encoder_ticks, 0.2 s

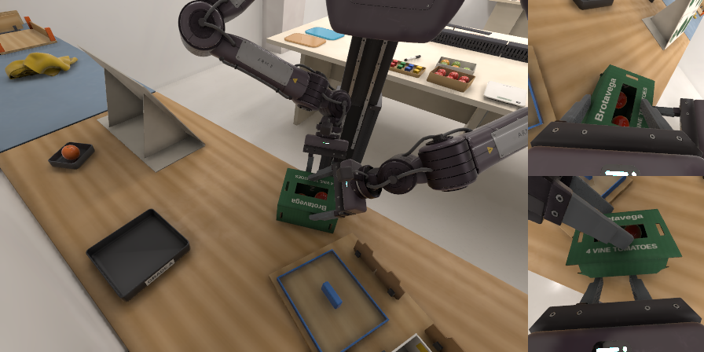R joints 55 32 -125 117 -6 -77 -58, 294 -59 851, 53 3 -85, 6 -100 0, 47. L joints 36 29 -66 87 -54 -4 -122, 387 -56 884, -12 -70 -70, -87 -27 41, 90. Torso joints 855. Base. Camera 848 -42 1373, -69 -22 -69, -32 95 2
2673,2412,630,3384,1978,1171,1389,47,2456,2382,1293,3042,1435,2005,664,90,855,0,0,2048

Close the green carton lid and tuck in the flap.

2673,2412,630,3384,1978,1171,1389,47,2456,2382,1292,3042,1435,2004,663,90,855,0,0,2048
